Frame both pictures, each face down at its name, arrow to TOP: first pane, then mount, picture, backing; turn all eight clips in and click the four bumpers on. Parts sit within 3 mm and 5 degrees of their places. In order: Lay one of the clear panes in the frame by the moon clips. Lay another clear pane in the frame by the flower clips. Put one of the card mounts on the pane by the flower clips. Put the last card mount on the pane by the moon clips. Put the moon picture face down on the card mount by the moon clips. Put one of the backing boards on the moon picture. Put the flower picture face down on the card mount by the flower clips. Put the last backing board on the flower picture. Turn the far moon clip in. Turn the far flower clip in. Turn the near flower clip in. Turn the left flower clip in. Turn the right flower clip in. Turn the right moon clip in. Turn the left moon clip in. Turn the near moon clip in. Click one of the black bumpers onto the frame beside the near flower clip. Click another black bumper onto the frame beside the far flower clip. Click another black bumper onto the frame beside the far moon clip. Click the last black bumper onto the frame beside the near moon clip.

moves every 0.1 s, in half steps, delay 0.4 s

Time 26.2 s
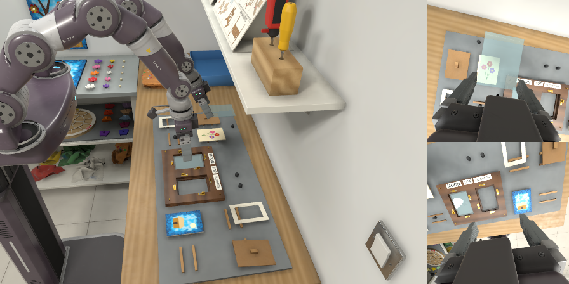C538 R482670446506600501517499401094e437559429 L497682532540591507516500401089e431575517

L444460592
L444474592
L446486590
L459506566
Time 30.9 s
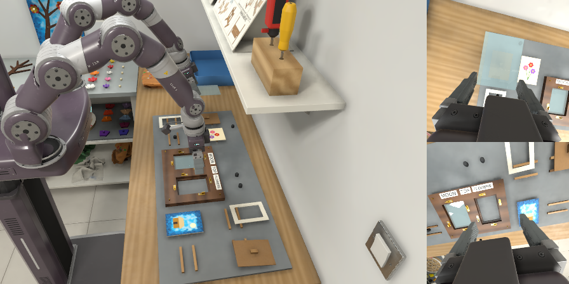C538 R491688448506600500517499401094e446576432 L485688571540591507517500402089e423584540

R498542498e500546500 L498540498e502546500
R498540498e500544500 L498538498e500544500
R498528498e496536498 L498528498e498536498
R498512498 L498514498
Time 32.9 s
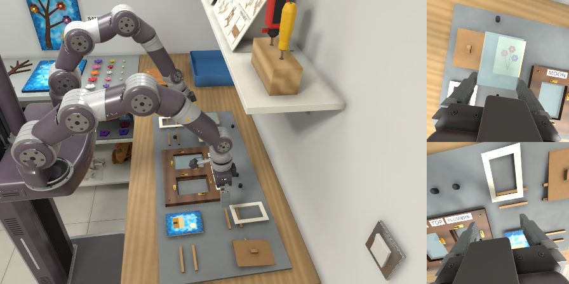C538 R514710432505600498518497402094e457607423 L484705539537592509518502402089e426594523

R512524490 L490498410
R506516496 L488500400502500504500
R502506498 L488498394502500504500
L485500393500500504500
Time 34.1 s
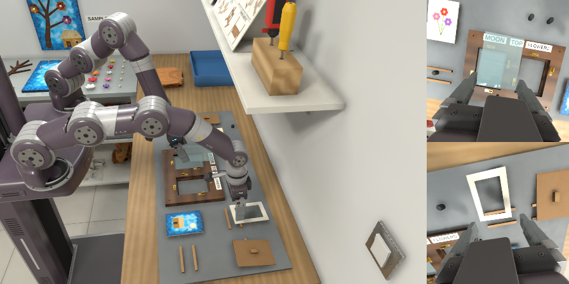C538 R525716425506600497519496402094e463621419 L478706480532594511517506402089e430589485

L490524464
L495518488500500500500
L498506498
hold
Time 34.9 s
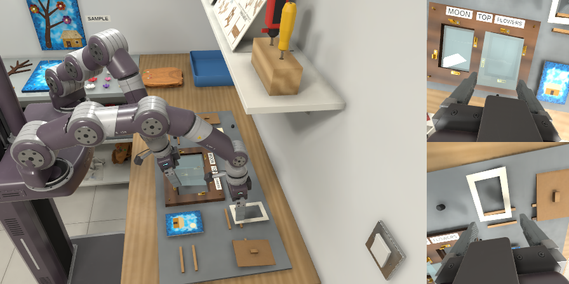C538 R525716425506600497519496402094e463621419 L473711456530595512517507402089e426595467

R496496504 L498500504
R496496506 L498500506
hold
hold
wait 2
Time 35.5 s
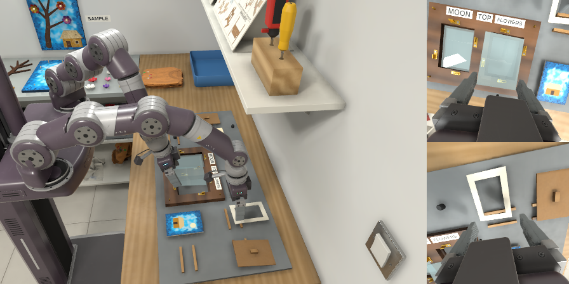C538 R525715426506600497519496402094e463621419 L473711457530595512517507402089e426595467

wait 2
R492518502496500504500 L506518500
R486540505492500506500 L514536497500498498500
R486546505490500508500 L514536497
R490536504 L508524498
R492526502496500502500 L502514498
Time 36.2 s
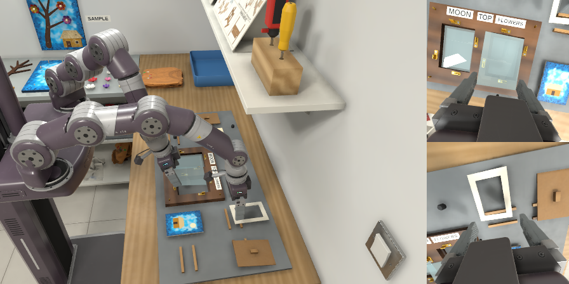C538 R525715426506600497519496402094e463621419 L473711457530595512517507402089e426595468

R494518502 L500510496
R496508502 L500510498498500498500
R498502502500502500492 L502510500494500498500
L504508504492500498500
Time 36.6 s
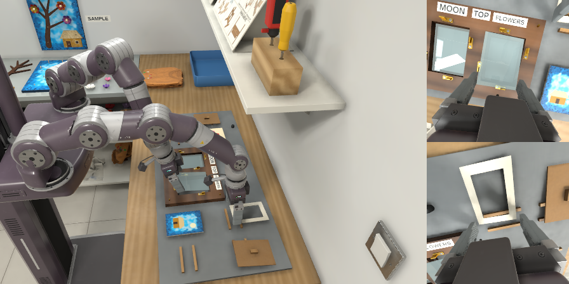C538 R523725427501600492519492402094e465630422 L476718456530595512518507402089e430602465

R498502500500500500494 L502506504492500498500
hold
L498500502498500500510
L498500502500500500500
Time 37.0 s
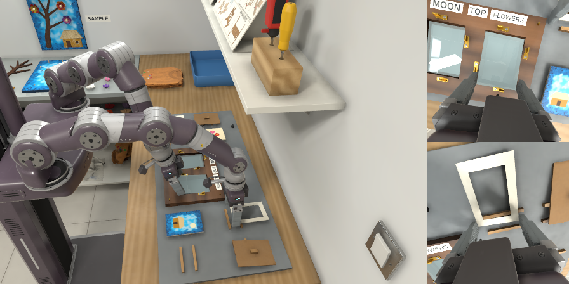C538 R522726427501600492519492402089e465631422 L476720455531595510518505402089e431604465

L498502502
hold
hold
hold
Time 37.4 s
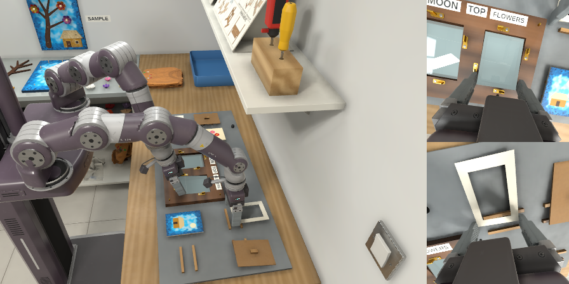C538 R523726427501600492519492402089e465631422 L477721455531595507518501402094e432604467

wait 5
L494480496498504498500
R496498500 L493460486496510496500
R494476502 L513460465492524488500
R488452507 L530474447487540483500
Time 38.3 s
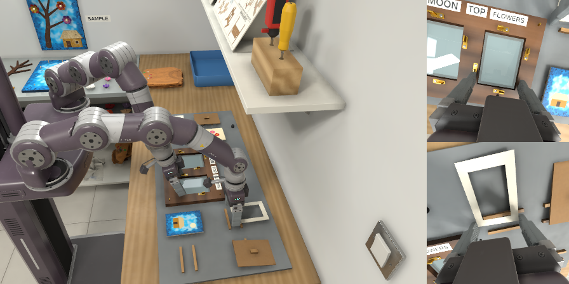C538 R523726427501600492519492402089e465631422 L477721455531595507518502402094e432604466

R467442521502500502500 L532476445485546479500
R441450534504500506500 L528474453487546477500
R422456545504500508500 L507480488491542484500
R410460552506500510500 L476492541498536500500
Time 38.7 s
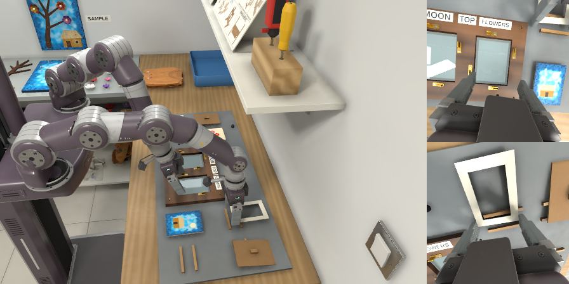C538 R522722427501600492519492402089e464626422 L480715448539592496500496400094e429600467

R404464556508502510500 L452506590509524516500
R404468558508502510500 L437518619517512525500
R402476558506500510500 L433520627519502529500e518476545
R400482558507500512500 L435516627519496529500
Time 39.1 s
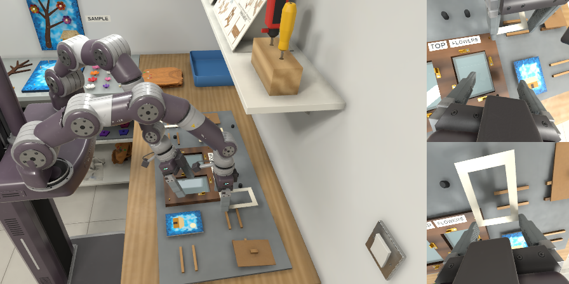C538 R507713435497600495519496402089e458610426 L481711446543588479471491405094e426600474

R398488558508500512500 L434508635517492529500
R402494558508500512500 L430506633513490527500
R422508547506502510500 L433504629509486528500e511486572
R447522530504502506500 L437498629505482526500e502490588
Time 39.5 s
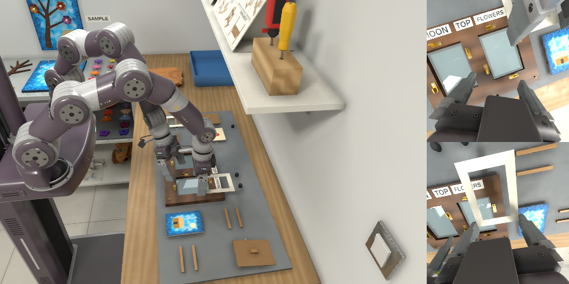C538 R487708447491600500518501402089e449598431 L469714471525596488468497405094e429594485

R473522513504500502500 L432494653505474530500e495490608
R488512505 L420490690505468532500e484488637
L421488712507462530500
R498500502 L432488701507462522500
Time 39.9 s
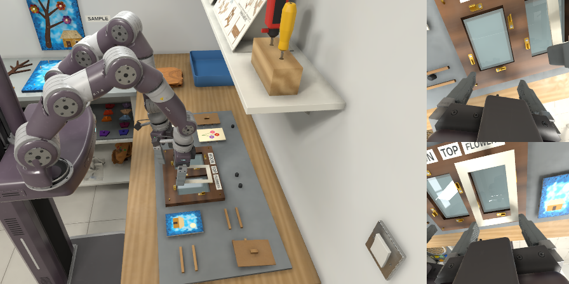C538 R471709456485599504517506402089e443596436 L459715491513599493474497404094e433591496

L459492660507468512500e409530574
R500500498500500500500 L484492635508474506500e412538546
L487492627510476506500
L494486638514476505500e441538536
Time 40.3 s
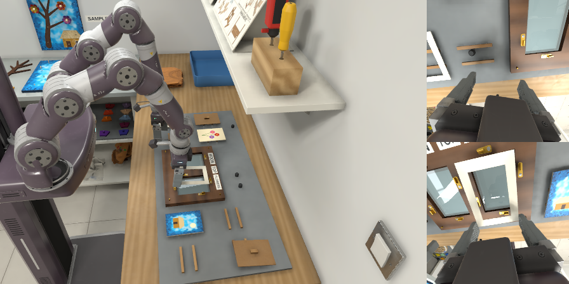C538 R470711457485599505518507402089e444596437 L447713526500600493497493400094e429588523

L497510610512484507500e451554516
L499528576512490507500e458570494
L497530560512492509500e466568489
L494528546e471564485
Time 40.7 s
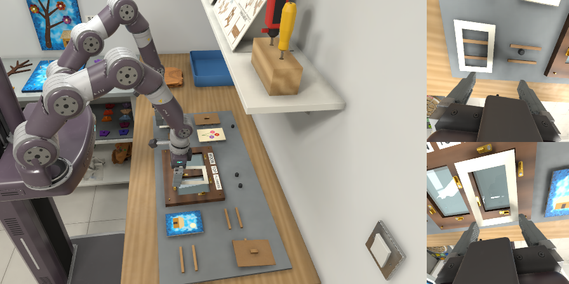C538 R470710456485599505518507402089e444596437 L445710549503600494512493401094e422588535

L496528542e475560485
Le475562485
Le475556483
Le477552479
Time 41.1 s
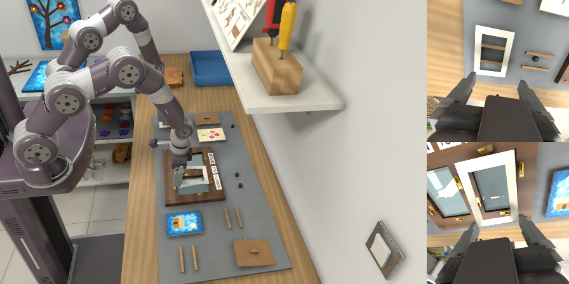C538 R470711457485599505518507402089e445596437 L445712555505600495515494401094e420591541

Le477552481
Le477552481
Le477552481
R498498494 Le477552481
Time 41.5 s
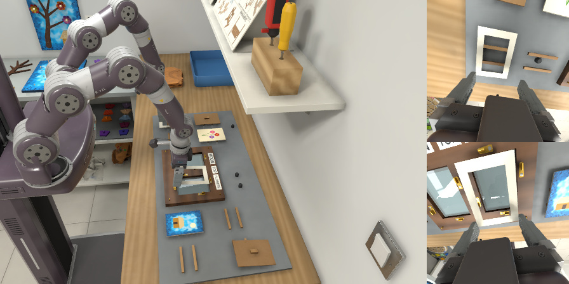C538 R470711457485599504518507402089e445596437 L445713557505600495515495401094e420592542

Le477552481
Le477552481
Le477552481
Le477552481
Le525520517
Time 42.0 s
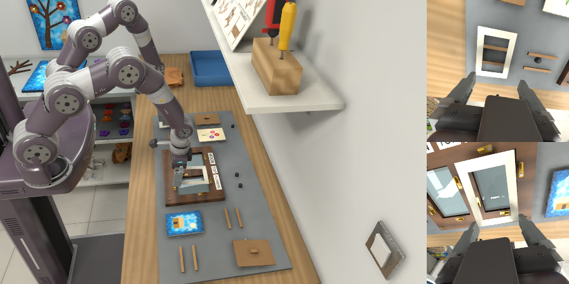C538 R470711456485599505518507402089e445596437 L445713557506600496515495401094e420592542

Re496506498 Le530508509
L499508514e462544458
R498500498 L500482500e449528438
L500462496e443516432
L502452496e439510429
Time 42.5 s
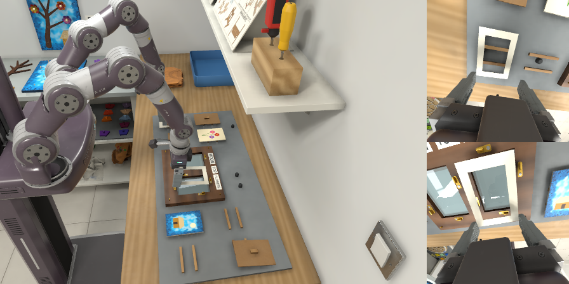C538 R470711456485599505518507402089e445596437 L444716560505600497517496402094e423593546

L504444498e435504427
L504442498e435502427
Le435500427
Le435500427
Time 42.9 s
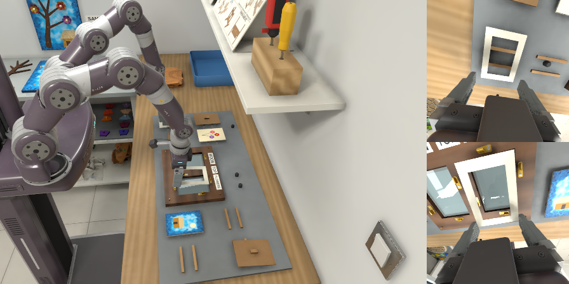C538 R470711456485599505518507402089e444596437 L445716560505600497517496402094e423593546

Le435500427
Le435500427
Le435502427
Le435502427
L498498498500500500500
hold
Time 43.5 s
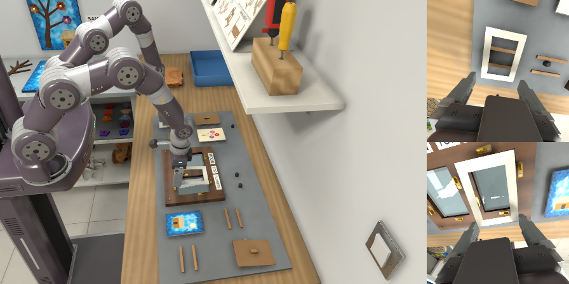C538 R470711456485599505518507402089e444596437 L445716561505600497517496402094e423593546

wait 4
L500498500502498498500
L504496502502494496500
L508494506502490494500
L512494511506486492500
L515494519508482490500
L515492525509476488500
L511488532513474487500
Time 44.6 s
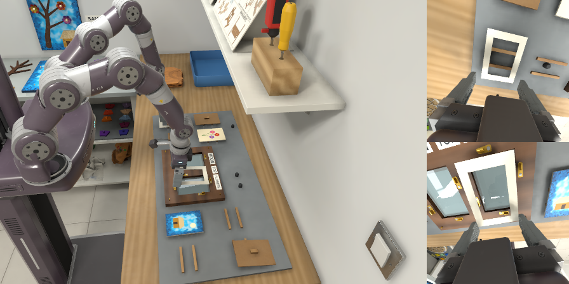C538 R470711456485599505518507402089e444596437 L446716561508600498521497402094e423593546

L506486536516476489500
L502484538518478493500
L494486536518482497500
L487486533516488503500
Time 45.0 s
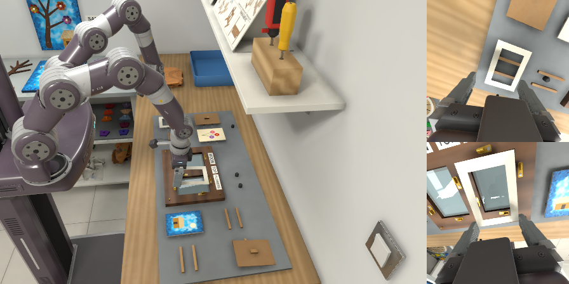C538 R470711456485599505518507402089e444596437 L449715566514599506534500406094e422593547

L483486527514494509500
L481488517511498514500
L478488507507504516500
L476490499503508516500
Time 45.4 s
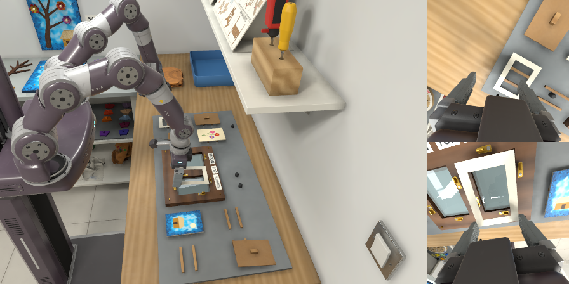C538 R470711456485599505518507402089e444596437 L448712575516596521548511413094e421591547

L476492491499508518500
L477494483495510518500
L483494473491512514500
L487494467487512513500
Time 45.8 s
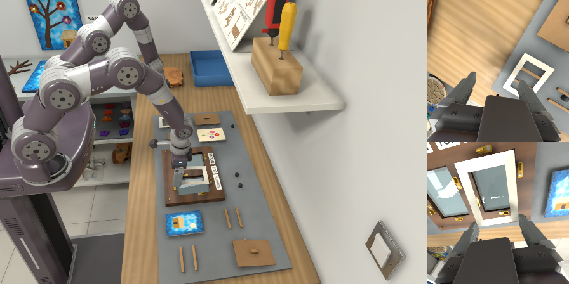C538 R470711456485599505518507402089e444596437 L445710578508596526546520413094e421590546

L492496462484514509500
L500496462482514505500
L504496464482514503500
L509494466484514501500
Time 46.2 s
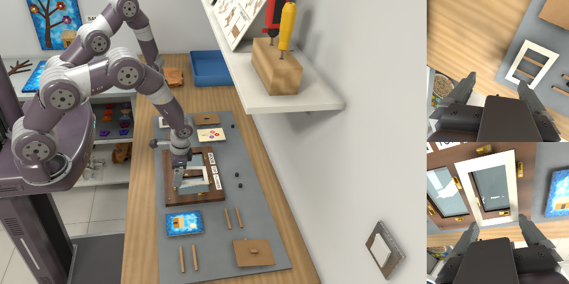C538 R470711456485599504518507402089e444596437 L441709573498598520536520409094e421588544

L511494468486514499500
L511494472488512497500
L509494478490510494500
L507496484492506496500
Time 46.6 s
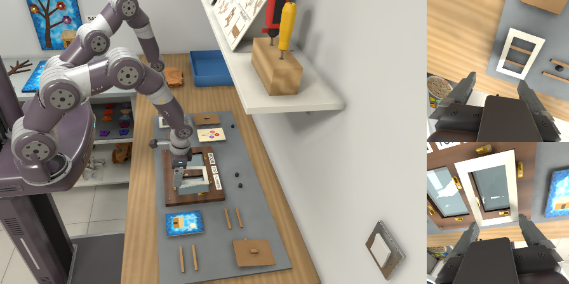C538 R470711456485599504518507402089e444596437 L442708566496600508526509404094e421587543

L506496490496504498500
L504496494498502498500
L500496496
hold
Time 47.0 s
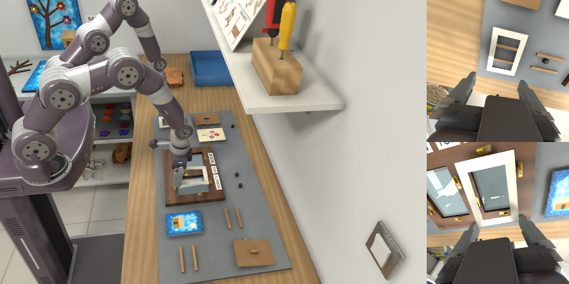C538 R470711456485599505518507402089e444596437 L444707561499600501519501402094e421587542

hold
hold
hold
hold
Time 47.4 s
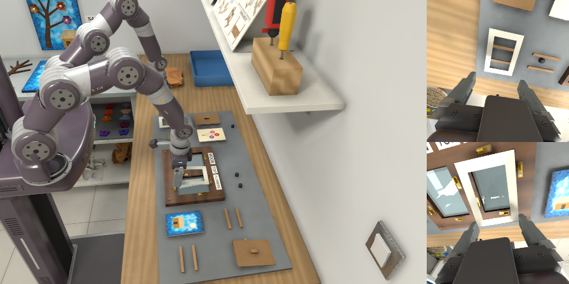C538 R470711456485599505518507402089e444596437 L445707561500600500518500402094e421586542

L498498494
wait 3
R498496498 L498516498e502518500
R498494500502500500500 L498534496500502500500
L498536496
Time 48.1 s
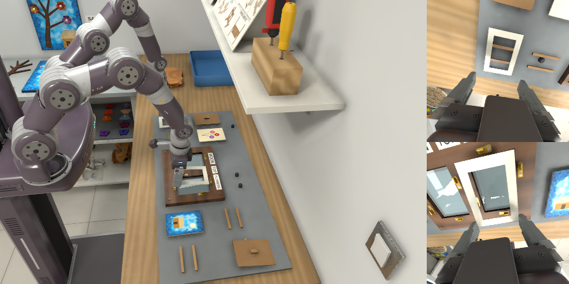C538 R470711456485599505518507402089e444596437 L444707560500600500518500402094e421586542

R500496498 L500526498
L498518498
L500506498
R498498498
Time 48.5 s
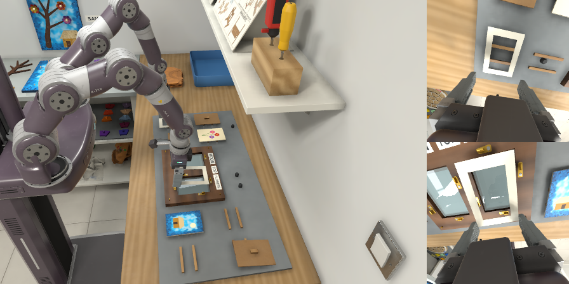C538 R470710457485599505518508402089e443596436 L444712560500600500517500402094e423591543

hold
hold
hold
hold
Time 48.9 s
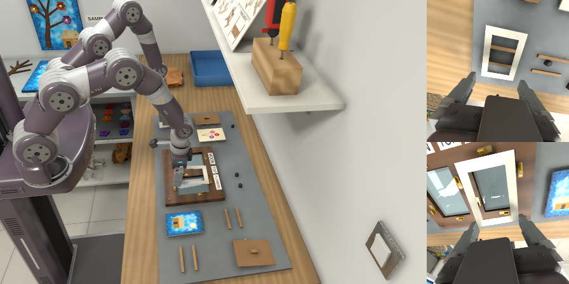C538 R470710456485599505518508402089e443596436 L445715560500600500517500401094e424593544

hold
R498518496 L488518497e500518502
R500538494500500502500 L480536495
R500540494500500504500 L480540493
R502528494 L488532497502500500500
R500522494 L492526496
R500514494 L496518498
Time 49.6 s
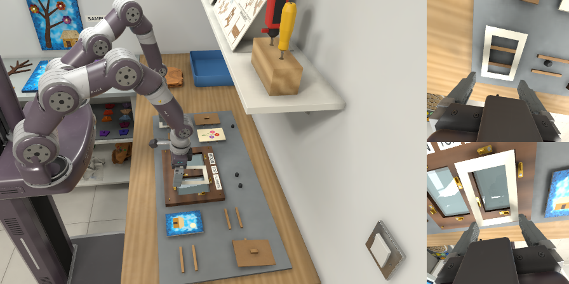C538 R470713456485599505518508402089e444600436 L443718560500600500517500401094e424596545

R500510494498500500500 L496508498
R502508496496500500500 L498502498500500500492
R504506498494500498500
R504506500492500498500
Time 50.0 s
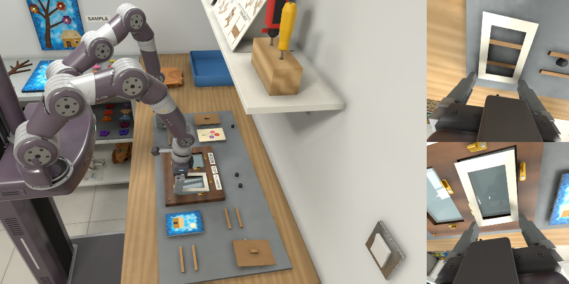C538 R471719456483598505518508402089e447604436 L441725559500600500517500401094e426600546

L498498498500500500494
R500500500498498498510
hold
hold
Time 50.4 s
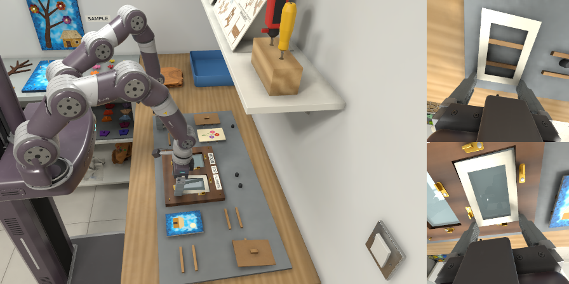C538 R471721455483599503518506402089e447606437 L441726559500600500517500401089e426601547

hold
hold
hold
hold
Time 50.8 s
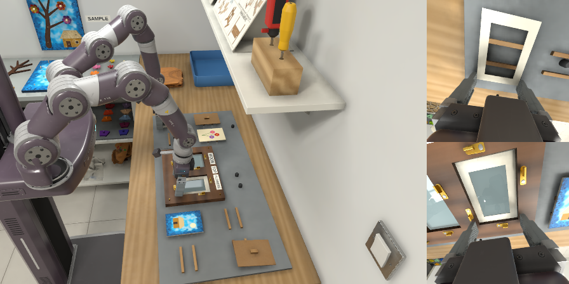C538 R472722455484599500518503402094e447606439 L441726559500600500517500401089e426601547

hold
R499474488 L500470494
R503452474 L503446484
R511450439502502494500 L512442449498500502500
R518464409502502490500 L524452415496500504500
R523476391500500490500 L534462396496500504500
R525482387497500488500 L533468390496500504500
R525490387497500488500 L533472390494500504500
